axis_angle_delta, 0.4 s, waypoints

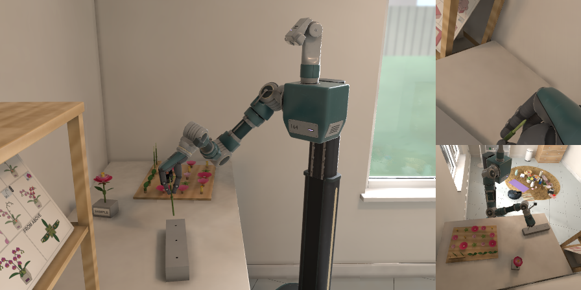R 597 -189 183, 10 18 -98, 90 -44 1, 0, tips 15 39 124, 16 56 125, 7 44 66, -10 42 59, -21 41 53. Base. Camera 1376 856 727, -67 -69 -28, -72 69 0

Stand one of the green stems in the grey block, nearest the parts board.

position: 0.1 0.4 -0.2; thumb: 0.1 0.4 -0.1; index: 0.1 -0.4 -0.1; middle: 0.0 0.0 0.0; ring: 0.0 0.0 0.0; little: 0.0 0.0 0.0
base: 0.0 0.0 0.0
